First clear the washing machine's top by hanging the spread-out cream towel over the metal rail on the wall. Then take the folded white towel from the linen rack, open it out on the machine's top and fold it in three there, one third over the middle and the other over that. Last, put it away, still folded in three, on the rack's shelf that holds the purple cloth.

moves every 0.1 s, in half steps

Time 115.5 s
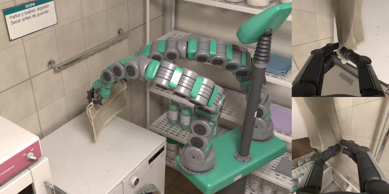C532 R462729667438566543446425538000t500493645i512507648m488509646e566674622 L434730607450579535565561455000t500508645i512493647m488494647e519664545

R525414577525504534500 L511412585521504529500t500477487
R525416579526502532500 L510412587521502529500
R523414576525500534500 L508414586521500529500
R524416579525500534500 L509414589523500528500
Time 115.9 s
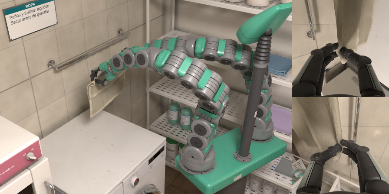C532 R467710685426541553467409524000t500493645i512507648m488510646e575671621 L436710626436562545550579464000t500508645i512493647m488494647e528657554

R525414577525500534500 L510414587523502528500
R525418581525502534500 L508412586521502529500
R523416580525502534500 L507412588521502529500
R525416581525500534500 L507412588523502528500
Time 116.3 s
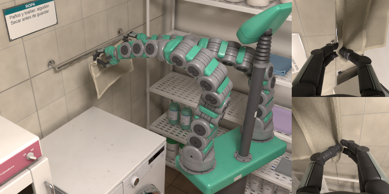C532 R472690701420512558491401507000t500493645i512508648m488510646e578674624 L438692645426541553533591475000t500508644i512493647m488494647e537651568

R524420581525500534500 L509414589523502528500
R522420582524500536500i500477488e480540541 L509412589522500530500
R516420581525500534500e475538555 L507412588521500529500
R501420575522500530500e471528571 L494414583522502527500
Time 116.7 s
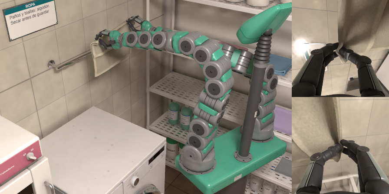C532 R476671719420482558515402489000t500493645i512508648m488510646e575680633 L439673663420517557514598490000t500508644i512493647m488493647e547649589

R479420568519500528500e468520585 L480414575520502527500
R458430557516500525500e467508596 L463420564516502525500
R446440550513498518500e468500601 L450430555515502519500
R441456546509498514500 L444442549512502516500
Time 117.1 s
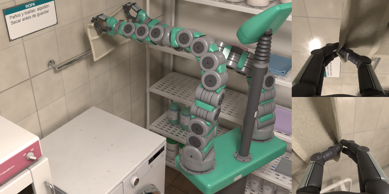C532 R469655731425463555530407478000t500494645i512508648m488510646e569681651 L432656678419498558499600501000t500508644i512493647m488493647e543651605

R441470543506498510500 L442462544508502511500
R439488542 L438480544505500507500
R438500544 L438494544
R442506541 L444500540
